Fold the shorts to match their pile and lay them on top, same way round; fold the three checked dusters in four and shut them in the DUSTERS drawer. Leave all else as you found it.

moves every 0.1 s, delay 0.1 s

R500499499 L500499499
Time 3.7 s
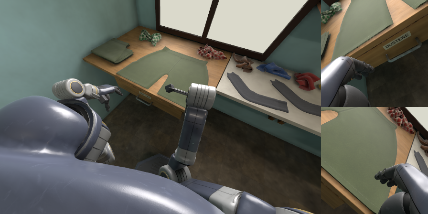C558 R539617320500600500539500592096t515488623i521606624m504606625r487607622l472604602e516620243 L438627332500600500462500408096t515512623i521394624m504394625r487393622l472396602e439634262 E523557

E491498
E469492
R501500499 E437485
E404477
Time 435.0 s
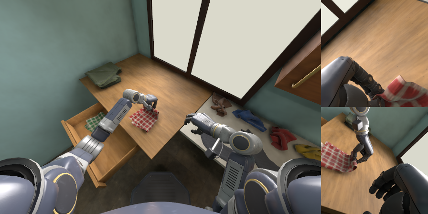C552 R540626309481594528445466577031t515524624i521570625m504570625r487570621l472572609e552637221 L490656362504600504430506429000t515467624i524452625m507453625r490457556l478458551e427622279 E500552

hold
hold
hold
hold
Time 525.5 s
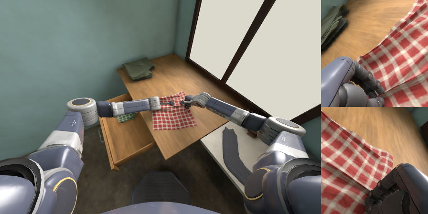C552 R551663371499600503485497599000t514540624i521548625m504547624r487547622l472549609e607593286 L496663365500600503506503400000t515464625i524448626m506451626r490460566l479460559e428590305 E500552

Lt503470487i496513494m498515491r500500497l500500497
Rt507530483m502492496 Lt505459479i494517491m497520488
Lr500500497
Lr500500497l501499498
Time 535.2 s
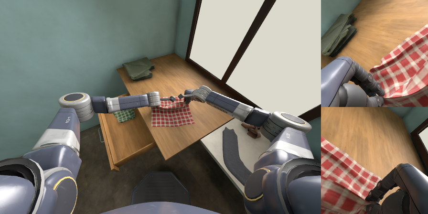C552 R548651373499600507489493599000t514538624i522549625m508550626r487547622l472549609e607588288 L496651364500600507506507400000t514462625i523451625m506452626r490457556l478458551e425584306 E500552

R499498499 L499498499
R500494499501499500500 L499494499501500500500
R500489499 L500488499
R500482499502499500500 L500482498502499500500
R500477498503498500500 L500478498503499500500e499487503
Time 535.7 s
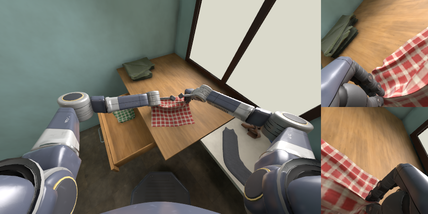C552 R548649373499600507488492599000t514538624i522549625m508550626r487547622l472549609e608588288 L496649364500600507506507400000t514462625i523451625m506452626r490457556l478458551e425583306 E500552

R500475498503497500500 L499475499503499500500
R500475499503498501500e506486499 L499475499503499500500
R500475499502498501500e506485499 L499475499
R500475498502497500500 L499476499502499501500
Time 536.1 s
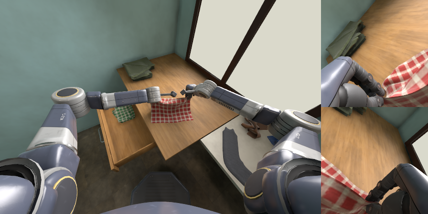C552 R548638373498599512485488598000t514538624i522549625m508550626r487547622l472549609e611583286 L496638364499599512508512401000t514462625i523451625m506452626r490457556l478458551e423578307 E500552

R500476498503498500500 L500476499503499501500
R500476499503498500500 L500475499503499500500
R499476501503498501500 L499476500504499500500
R499476503505499501500 L499477503505500500500e499489501
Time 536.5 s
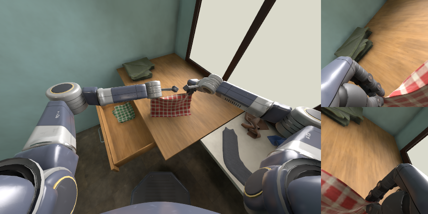C552 R548628373497599516481484597000t514538624i522549625m508550626r487547622l472549609e613578285 L495628364498599516509516402000t514462625i523451625m506452626r490457556l478458551e423574307 E500552

R499478506507499501500 L498478507506500501500e499488501
R499478509508500501500 L498478509508500501500e500489501
R498479510508500502500 L498479510509500501500
R497480511508500502500e499498502 L498481511508500500500
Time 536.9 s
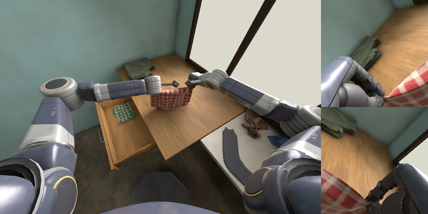C552 R548618376495597525481475595000t513538624i522549625m508550626r487547622l472549609e614576284 L495618368497597525509525404000t514462625i523451625m506452626r490457556l478458551e423569308 E500552

R497487514508500501500e496500505 L497487514508500500500
R496495518507500501500 L496494518507500501500
R496501520506500501500 L496500520506500501500
R497502521506500501500 L496503521506500500500
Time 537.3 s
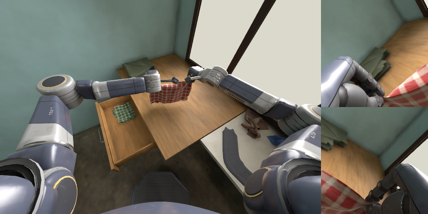C552 R547612383493593536481464591000t513537624i522549625m508550626r487547622l472549609e613577286 L494612375496593536509536407000t514462625i523451625m506453626r490457556l478458551e423567308 E500552

R497503522506500501500 L496504521506500500500e503503501
R496503521505500501500 L497503520506500500500
R497502516504500501500 L497501517505500500500
R498501511504500501500 L498502511503500500500
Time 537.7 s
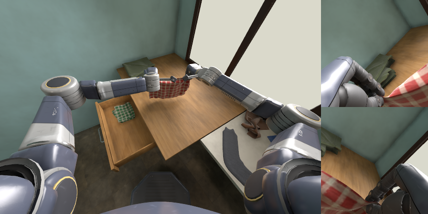C552 R545613394491590543482456588000t513537624i522549625m508550626r487547622l472549609e608581290 L492613385496590544509544411000t514462625i523451625m506453626r490457556l478458551e424569308 E500552

L499501505
R499499500
hold
L499499498
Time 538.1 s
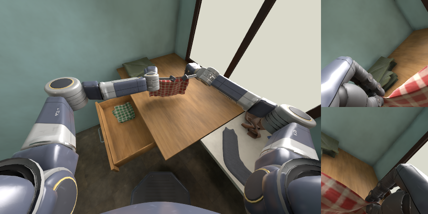C552 R545614397490588546482453587000t513537624i522549625m508550626r487547622l472549609e606583291 L492614389496588546509547412000t514462625i523451625m506453626r490457556l478458551e425570308 E500552

hold
L499499499
hold
hold
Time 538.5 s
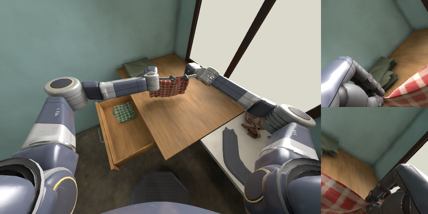C552 R545614397490588546482453587000t513537624i522549625m508550626r487547622l472549609e606583291 L492614389496588546509547412000t514462625i523451625m506453626r490457556l478458551e425570308 E500552

hold
hold
hold
hold
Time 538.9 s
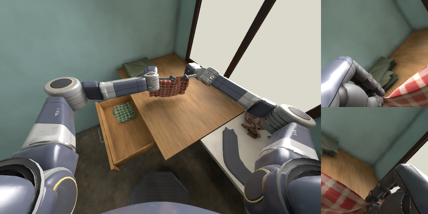C552 R545614397490588546482453587000t513537624i522549625m508550626r487547622l472549609e606583291 L492614389496588546509547412000t514462625i523451625m506453626r490457556l478458551e425570308 E500552

hold
hold
hold
hold
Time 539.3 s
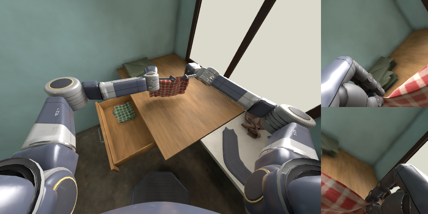C552 R545614397490588546482453587000t513537624i522549625m508550626r487547622l472549609e606583291 L492614389496588546509547412000t514462625i523451625m506453626r490457556l478458551e425570308 E500552

hold
hold
hold
R500503496 L500503496
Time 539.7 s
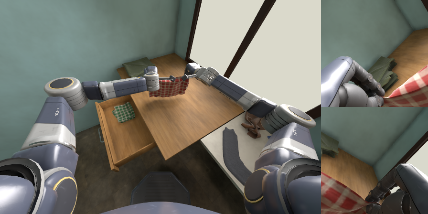C552 R545614397490588546482453587000t513537624i522549625m508550626r487547622l472549609e606583291 L492614389496588546509547412000t514462625i523451625m506453626r490457556l478458551e425570308 E500552

R500508493e501504497 L500508493
R501513490 L501513490
R501515488 L501515488
R501517486 L501517486
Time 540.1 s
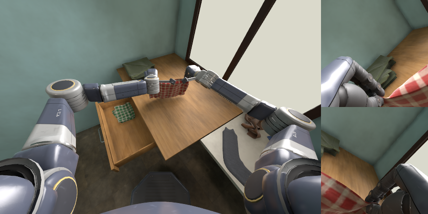C552 R545618395490588546482453586000t513537624i522549625m508550626r487547622l472549609e607586289 L492618386496588546509547412000t514462625i523451625m506453626r490457556l478458551e425572308 E500552

R501517485 L501517486e500507499
R501516485 L502516485
R502515484 L502515484
R502515483 L502515483
